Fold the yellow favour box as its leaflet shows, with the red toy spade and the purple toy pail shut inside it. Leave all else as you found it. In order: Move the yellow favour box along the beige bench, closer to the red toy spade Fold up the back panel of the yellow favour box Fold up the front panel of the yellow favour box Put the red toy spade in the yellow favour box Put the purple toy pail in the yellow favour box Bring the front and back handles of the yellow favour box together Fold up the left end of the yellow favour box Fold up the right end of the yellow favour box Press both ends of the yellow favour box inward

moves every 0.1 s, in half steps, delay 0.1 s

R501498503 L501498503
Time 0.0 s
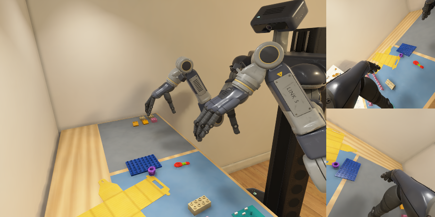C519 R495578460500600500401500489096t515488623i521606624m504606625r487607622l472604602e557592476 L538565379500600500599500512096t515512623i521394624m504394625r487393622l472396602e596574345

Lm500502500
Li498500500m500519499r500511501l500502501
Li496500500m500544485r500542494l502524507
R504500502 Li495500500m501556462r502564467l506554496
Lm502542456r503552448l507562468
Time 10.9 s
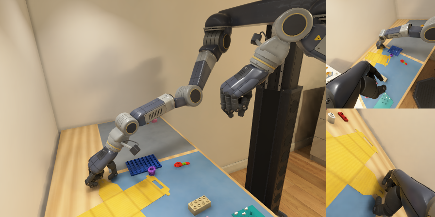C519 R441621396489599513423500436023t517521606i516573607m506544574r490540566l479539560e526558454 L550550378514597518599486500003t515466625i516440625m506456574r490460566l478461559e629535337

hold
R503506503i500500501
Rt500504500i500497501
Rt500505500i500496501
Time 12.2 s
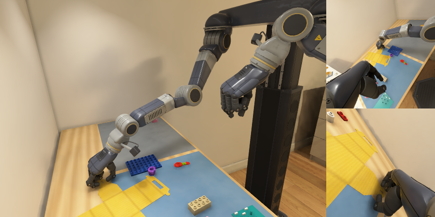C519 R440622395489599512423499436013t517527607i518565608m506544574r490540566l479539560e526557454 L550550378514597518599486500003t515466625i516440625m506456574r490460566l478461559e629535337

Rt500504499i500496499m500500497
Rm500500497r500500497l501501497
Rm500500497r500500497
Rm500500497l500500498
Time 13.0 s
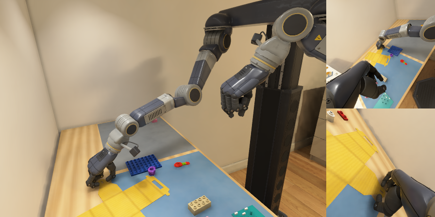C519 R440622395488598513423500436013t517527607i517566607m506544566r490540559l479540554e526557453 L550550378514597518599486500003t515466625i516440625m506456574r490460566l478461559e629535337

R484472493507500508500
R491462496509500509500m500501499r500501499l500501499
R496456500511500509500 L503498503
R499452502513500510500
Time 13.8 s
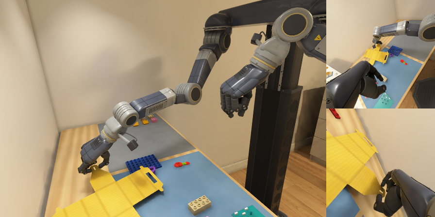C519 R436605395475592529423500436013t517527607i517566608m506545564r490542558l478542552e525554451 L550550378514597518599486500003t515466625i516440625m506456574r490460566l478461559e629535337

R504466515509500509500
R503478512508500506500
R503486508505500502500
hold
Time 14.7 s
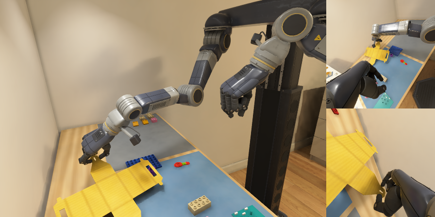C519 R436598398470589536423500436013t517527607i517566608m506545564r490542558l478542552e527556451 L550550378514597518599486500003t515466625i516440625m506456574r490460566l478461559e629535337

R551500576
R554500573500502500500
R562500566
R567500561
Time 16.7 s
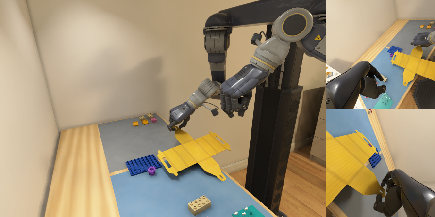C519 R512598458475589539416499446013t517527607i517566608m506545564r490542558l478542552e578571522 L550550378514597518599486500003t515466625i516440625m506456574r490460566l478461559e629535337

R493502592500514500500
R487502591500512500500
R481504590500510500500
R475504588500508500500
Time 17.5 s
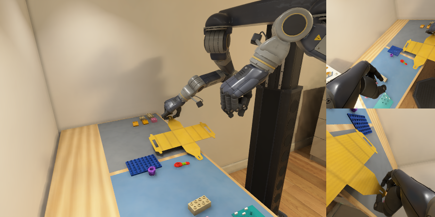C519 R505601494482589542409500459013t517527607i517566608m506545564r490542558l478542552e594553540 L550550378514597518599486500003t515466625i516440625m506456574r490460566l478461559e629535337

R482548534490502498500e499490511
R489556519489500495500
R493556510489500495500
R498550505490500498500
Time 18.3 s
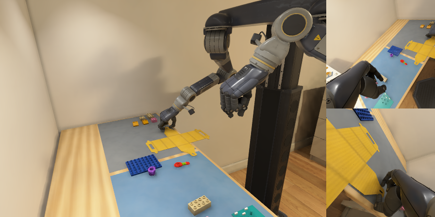C519 R500621504488595529408500460013t517527607i517565608m506545564r490542558l478542552e592551543 L550550378514597518599486500003t515466625i516440625m506456574r490460566l478461559e629535337

Rt500498500i500502500r500499500
Rt500496500i500504500
Rt499495501i499505501
Rt499491502i498510501m500499504r500500502l500500502
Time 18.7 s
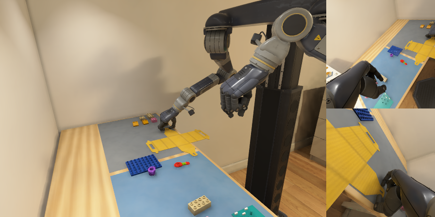C519 R500622504487595527408499460015t517526606i518566607m506545564r490541558l478542552e592551543 L550550378514597518599486500003t515466625i516440625m506456574r490460566l478461559e629535337

Rt499491501i498510501m500499507l501498505
Rt500493500i499509501m500499507r500499506l500499504
Rt501495499m500500506
Rt501499499m500500504r500499506l500499504
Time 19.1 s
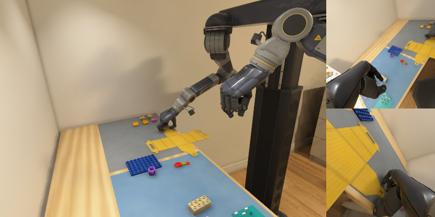C519 R500622504487595527408499460027t515517607i516576607m506544570r490541560l479540556e592551543 L550550378514597518599486500003t515466625i516440625m506456574r490460566l478461559e629535337

Rt500503499i500497500m500500502r500500502l501499503
R502498501t501505499i501495499m500500497r500501498l501500499
R502474496t500505499r500500497
R501448487498502499500l501500498
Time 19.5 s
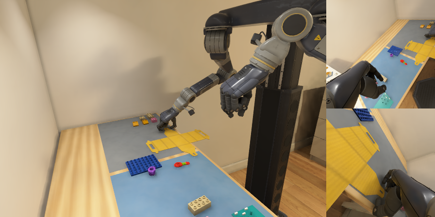C519 R500622504488595527408499460025t516519606i516575607m506544573r490540565l479539558e592551543 L550550378514597518599486500003t515466625i516440625m506456574r490460566l478461559e629535337

R502446461492510498500t500500501i500501500m500499500r500499500
R504458434487518500500t500496501i499504501m500500503r500500502l500500502e498540462
R502468413484524501500t500494501i499506501m500500504l500500502e494556442
R501472406482526501500r500500502e485560436
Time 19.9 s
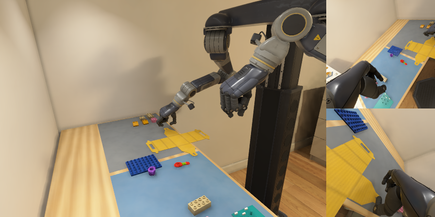C519 R500612495490597523406498467023t516521606i517574607m506543571r491540563l479540557e592555539 L550550378514597517599486500003t515466625i516440625m506456574r490460566l478461559e629535337

R501476412482522501500r499500502l500500502
R502480428484520501500
R503484451488514501500
R503490470494508499500l500499500
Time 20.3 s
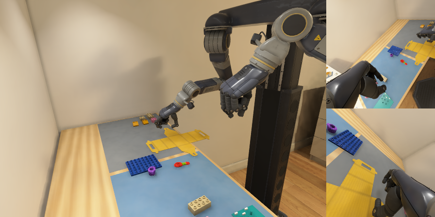C519 R500607476492599512401494485030t516516607i516578607m506543574r490540566l479540559e589566527 L550550378514597518599486500003t515466625i516440625m506456574r490460566l478461559e629535337

R502496486
hold
hold
hold
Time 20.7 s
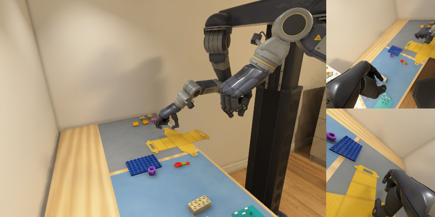C519 R500605471492599509401493488030t516516607i516578607m506543574r490540566l478539559e587568524 L550550378514597518599486500003t515466625i516440625m506456574r490460566l478461559e629535337

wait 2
R501502503
hold
R502502501
R502500501
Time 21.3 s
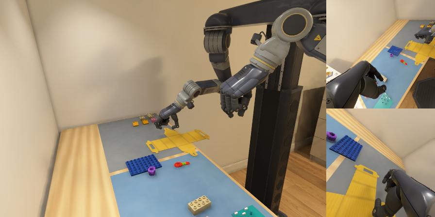C519 R501606471492599509401494488030t516516607i516578607m506543574r490540566l478539559e587568524 L550550378514597518599486500003t515466625i516440625m506456574r490460566l478461559e629535337

Rt500499500
B499499499
B493494493
B482486481
B470477469
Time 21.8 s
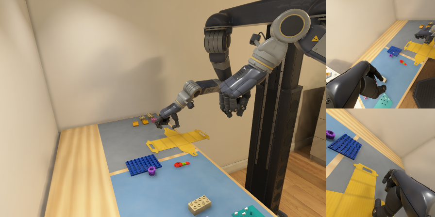C519 R501606475493599510401494490030t516516607i516578607m506543574r490540566l478539559e588568526 L549551380514597518599486499003t515466625i516440625m506456574r490460566l478461559e629535339

B462470461
B458467458
B459468459
B466473464
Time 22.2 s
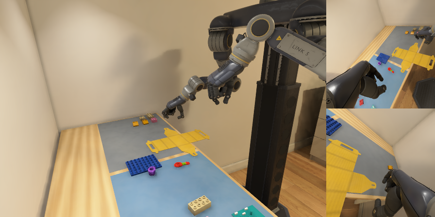C519 R511606510494599510400494502030t516516607i516578607m506543574r490540566l478539559e602567547 L548550411516598515598486487003t515466625i516440625m506456574r490460566l478461559e621535356

B476480474
B488490487
hold
hold
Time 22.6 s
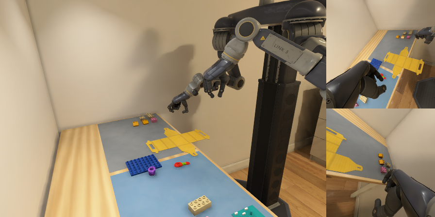C519 R518606527494599510401493508030t516516607i516578607m506543574r490540566l478539559e612568561 L548550426517598514597486481003t515466625i516440625m506456574r490460566l478461559e617535369

hold
hold
hold
hold
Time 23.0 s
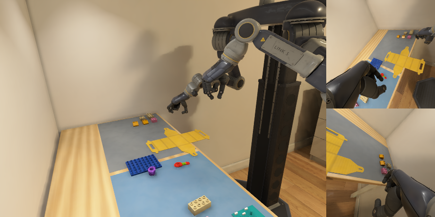C519 R517606525495599511401494508030t516516607i516578607m506543574r490540566l478539559e612568560 L547550424517597515597486481003t515466625i516440625m506456574r490460566l478461559e617535369

hold
hold
hold
R475500464497492492500 L502530529505500498500
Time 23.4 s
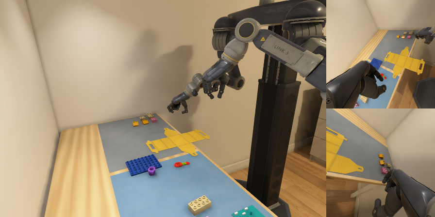C519 R517606526494599511401494508030t516516607i516578607m506543574r490540566l478539559e612568560 L547550424517597515597486481003t515466625i516440625m506456574r490460566l478461559e617535369

R450500427491484485500 L505562557511502496500
R439500408490480482500 L502576567511502496500
R439500408490478482500 L500574566511500496500
R440498411490478482500 L503572565513502495500e503546532
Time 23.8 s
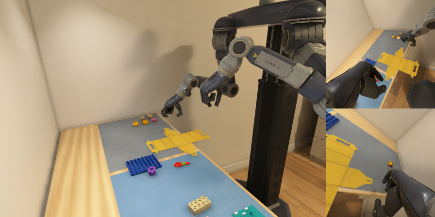C519 R507606510504600505400505496030t516516607i516578607m506543574r490540566l478539559e599576548 L548563436520596521596484479003t515466625i516440625m506456574r490460566l478461559e617544373

R442498412490480482500 L505572566512502497500e507544532
R442498412490480482500 L505574566511500496500e508546536
R440500411490480482500 L505574566511500496500e508544539
R439500413490480482500 L503574565512502497500
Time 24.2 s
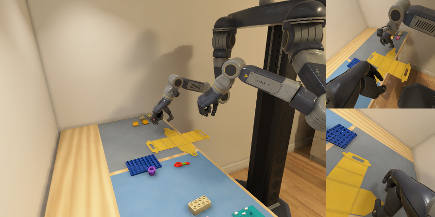C519 R494606489518598500404518480030t516516607i516578607m506543574r490540566l478539559e579579526 L548580451524592530596483476003t515466625i516440625m506456574r490460566l478461559e617554381

R440500411490480482500 L503574565512502497500
R440500411490482484500 L503574565511500494500
R443498417489482486500 L503572565511500494500
R466498449493490490500 L504564559511500496500
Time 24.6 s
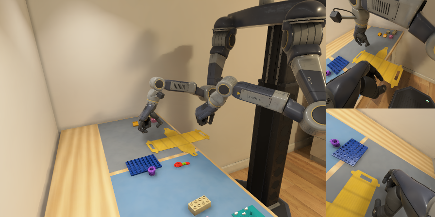C519 R481607469532595497411529464031t516516607i516578607m506543574r490540566l478539559e560572509 L548596465528588538595481474003t515466625i516440625m506456574r490460566l478461559e619563390

R491498485498498499500 L503556550510500498500
L503540537
R503498503499500502500 L504522524503500499500
L502510510
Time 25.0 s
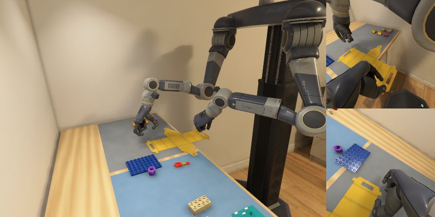C519 R478606465535594497413531461031t516516607i516578607m506543574r490540566l478539559e553567505 L549607475530585542594481472003t515466625i516440625m506456574r490460566l478461559e620568397

L499502502502500501500
hold
hold
hold
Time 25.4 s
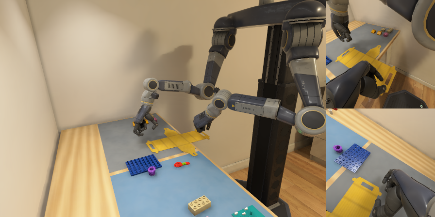C519 R478606465535594497413531461031t516516607i516578607m506543574r490540566l478539559e553567505 L549608476530585543594481472003t515466625i516440625m506456574r490460566l478461559e620568398

hold
R502516501 L503524499
R503534499 L503546499
R503540499 L501544498e503500499
R502538501 L501534498
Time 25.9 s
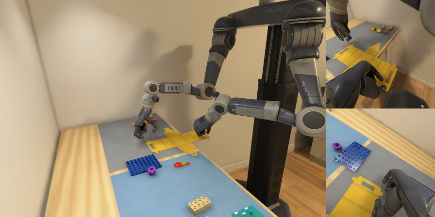C519 R478611465535594497413531461031t516516607i516578607m506543574r490540566l478539559e554568506 L549614475530585544594481472003t515466625i516440625m506456574r490460566l478461559e621569398

R504536502 L503528499
R504532502 L502522501
R505520502 L502510501
R509506504 L502502501
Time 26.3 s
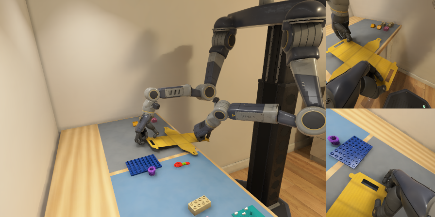C519 R479619465535594497414531461031t516516607i516578607m506543574r490540566l478539559e555569507 L549619475530585543594481472003t515466625i516440625m506456574r490460566l478461559e621569398

R522500510
R535498516 L500496500
R527498512 L493480497499498502500
L484466491501494503500
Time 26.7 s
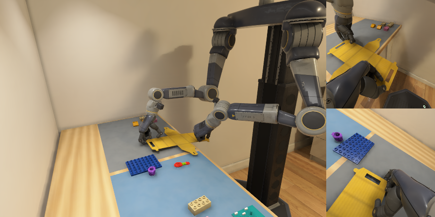C519 R484619467535594497413531461031t516516607i516578607m506543574r490540566l478539559e559571509 L548619475530585543594481472003t515466625i516440625m506456574r490460566l478461559e621569398

L479468484505488504500
L473480481506480505500
L473490481510474507500
L473496481512470508500
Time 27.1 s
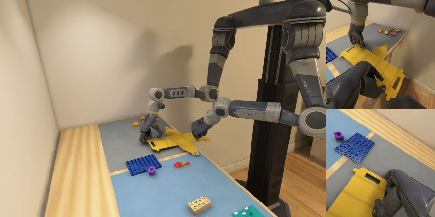C519 R484619467535594497413531461031t516516607i516578607m506543574r490540566l478539559e560572510 L543613471522584550597485483003t515466625i516440625m506456574r490460566l478461559e623569398

L470500480511468509500
L470502480511468509500
L471502482511468509500
L471502482511468509500
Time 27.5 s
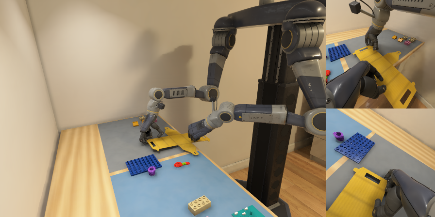C519 R484619467535594497413531461031t516516607i516578607m506543574r490540566l478539559e560572510 L535613467503580560600492506003t515466625i516440625m506456574r490460566l478461559e630571403

L472502480511468509500
L472502480511468509500
L471502482511470509500
L471504482509472509500
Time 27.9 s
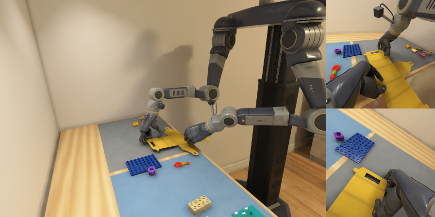C519 R484619467535594497413531461031t516516607i516578607m506543574r490540566l478539559e560572510 L527613463482574565596498529003t515466625i516440625m506456574r490460566l478461559e636573410

L475508487507476508500
L483514490506480505500e501506518
L490522493505488504500
L495524498502494501500
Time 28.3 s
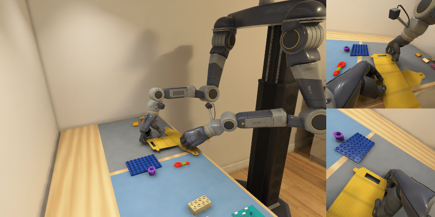C519 R484619467535594497413531461031t516516607i516578607m506543574r490540566l478539559e560572510 L522616460468569565590500544003t515466625i516440625m506456574r490460566l478461559e637575416

L498516499
hold
L502510501498500499500
Lt497501500
Lt496500500
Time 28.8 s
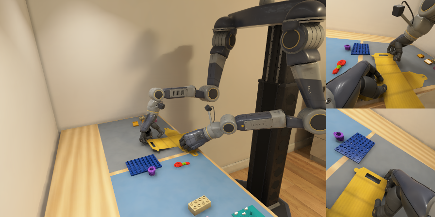C519 R484619467535594497413531461031t516516607i516579607m506543574r490540566l478539559e559572510 L521617459466568565589500546003t517467625i516441625m506456574r490460566l478461559e637576417

R504494502 Li499498501
R513472506497500507500 Lt495500499
R524448511493498515500t500503499i500497500
R533440515492498518500t500504499i500496499m500500499r500500499 Lt495500499i499497501
R536442517493498516500t500508499i501490498m500500497r500500497l501501498 Lt495499499i499496501
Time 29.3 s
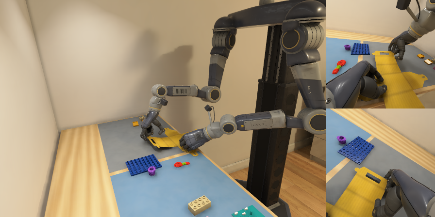C519 R486613468529595494412525460031t516516607i516579608m506544574r490540566l478539559e564574512 L521617459466567565589500546004t517467624i516442625m506456574r490460566l478461559e637576417

R540450518495500511500t501514497i503484495m500500497l501500497 Lt494499500
R543458517496500509500t501515497i503483494m500500497r500500497l501501497 L503510499i499496501
R543468516497498507500t502514496i503484493m500500497r500500497l501500497 Lt494499500i499496501
R542476515495498506500t501508498i501491496m500500497r500500497 Li499495501
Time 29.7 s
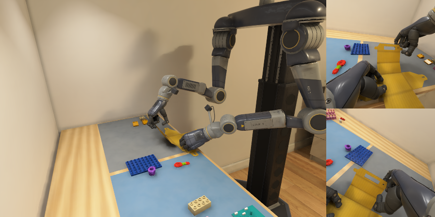C519 R493602472518598490410512459012t517529604i518568605m506543570r490540563l479539557e572577519 L521617460466567565589500546003t516467624i516441625m506456574r490460566l478461559e637576417

R537482515495498506500t501504500i501495499m500500497r500500497l500500498 Lt493500500
R533486515498500505500t500500501i500499501m500500497r500501497l500500498
R527492512498500505500m500500497l500500498
R521496512498500505500t500502499i500498500m500500497r500501497l500501498 Lt493500499i499496501
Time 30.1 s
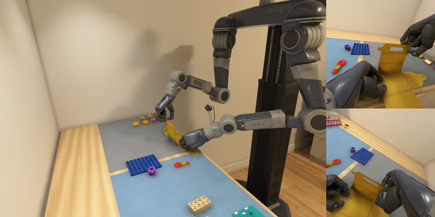C519 R501597475513598487409506458000t518537603i519560602m506543566r490540560l479540554e579579526 L521617460466567565589500546004t516466625i516440626m506456574r490460566l478461559e637576417

R517498510498500505500t501507496i502491497m500501498l500501498
R514500508498500505500t503517491i503484494r500501498
R512502508498500504500i502485495m500502499r500501499l500501499 Lt493500499
R510502507499500502500t502515492i502486495r500502499 Lt492500500
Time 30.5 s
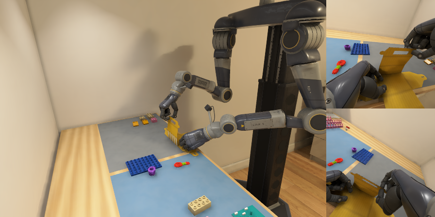C519 R505597477509598485409501458000t518541602i520555602m506544563r490541557l478540552e584579532 L521617460466567565589500546004t516467624i515440626m506456574r490460566l478461559e637576417

R517510510t502516491
R525518513500500500500t502518489i502485492
R528524515i503484491 Li499497500
R528526515t503519488 Lt492501499
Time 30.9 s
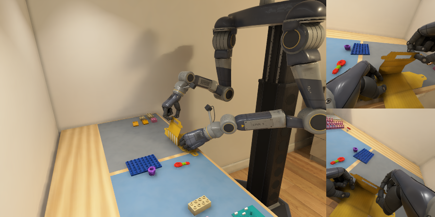C519 R509598479507598484409499458000t518540604i520554604m506545562r490543556l478541551e588579537 L521617460466567566589500546004t516466625i515439626m506456574r490460566l478461559e637576417

R528526515
R526526514
R525526513 Li499499500
R521522512
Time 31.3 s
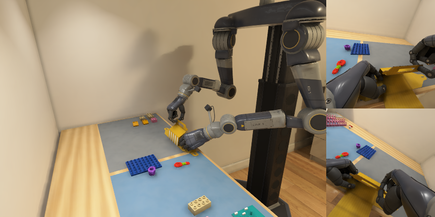C519 R515603482507598484409500458000t518541605i520553605m506545562r490543556l478541551e594578544 L521617460466567566589500546004t516466624i515438626m506456574r490460566l478461559e637576417

R503510503 Lt497498499i500503499
R485498495 Lt499494498i501507498m500500498r500500498l501500498
R476490491 Lt500490497i502511497m500500497r500500497
R472488489t502515490i502487492 Lt500488497i502511497m500500497l501499497
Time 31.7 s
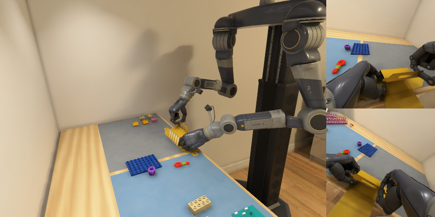C519 R516605482507598484409500458000t518541605i520554606m506545562r490543556l478541551e595577546 L521617460466567565589500546003t516466624i516440625m506456574r490460565l478461559e637576417

R466484487t501505497i501495498 Lm500500497r500500497
R461476484t500499500i500501500 Lt497508502i498492502m500500502r500500502l500500502
R456470480t500498500i500502500 Lt497510502m500500502r500500502
R458468481t499496500i499504500 Lt496511503m500500503r500499503l499501503
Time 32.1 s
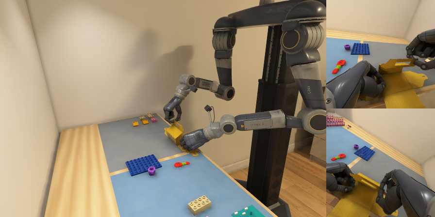C519 R508601479507598484409500458000t518540605i520553606m506545562r490543556l478541551e589579538 L521618459466568565589500546000t518459622i517447623m506456571r490460563l479460556e637576417

R469460486t500495501i499505500 Lt496510502i499493502m500500502r500500502l499500503
R484454493t499487501i498513501m500499505r500500503l500500503 Lt496509502i499493502
R493464497t498481501i497520501m500498507r500499504l500499503 Lt495509502i499493502l500500502
R498478499t497484502i497518501m500499508r500498507l501498506
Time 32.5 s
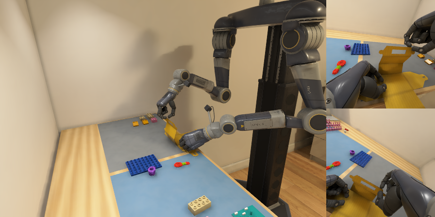C519 R501593476508598484409500458004t518534606i519560606m506545563r490543557l478541552e581579528 L520618459466568565589500546000t517465624i516443624m506456574r490460566l478461560e637576417

R500488500t498489502m500500506r500499504 Lt494508502i499493502
R500496500t499495500m500500505r500500504l500500503 Ll501500499
Rr500500502l500500502 Lt493507501
Rt501498499r500500502l500500502 Li498495501
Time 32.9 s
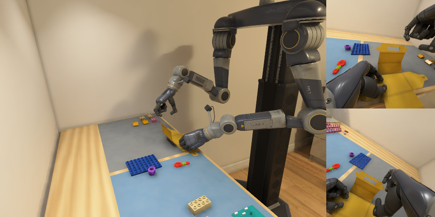C519 R501590475507599484409500458029t515517608i516578607m506544572r490541563l479539557e579579526 L521617459465567565589500546004t517467625i516439626m506456575r490460566l478461561e637576417

R507502503499500502500r500500502 Ll500500499
R542510519497500507500r500500502 Lt493507500
R581518535494500513500r500499501 Lt493507500i499496501
R597526542493500516500e606476643
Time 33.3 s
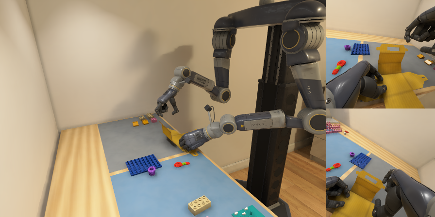C519 R504591477505599484409498458031t516515607i516578607m506543574r490541565l478539559e583579531 L520617459465567565589500546005t516467625i515439626m506456575r490460566l479461560e637576417

R595532543492500518500 Lt493506500
R586540542491500520500 Li499497500
R584550538491500520500 Lt493505501
R583558536489500519500 Lt493504501i499498500
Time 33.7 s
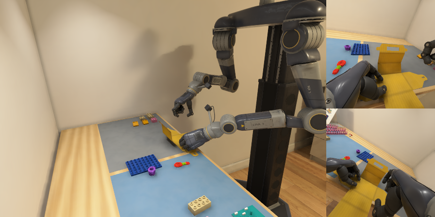C519 R522596485493597479410485459031t516515607i516578607m506543574r490540566l478539559e606569562 L521617459465567565589501546006t515468624i515438626m506456575r490460566l479461560e637576417

R577564533489500519500
R563568525492500518500
R545568516493498515500 Lt492504500i499500500
R523564508494498508500 Lt492504500
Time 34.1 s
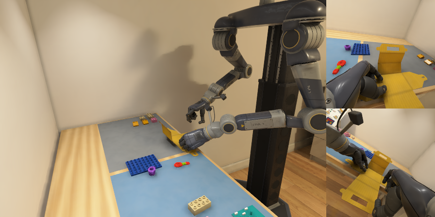C519 R540611493477593472414467461031t516515607i516578607m506543574r490540566l478539559e629552568 L521617459466567565589500546006t516468625i515437626m506456575r490460566l479461560e637575417

R502552501 Li500501500
R485528493 Lt492503500i500502500
R474502490502500495500
R470474488506500487500 Li500502499
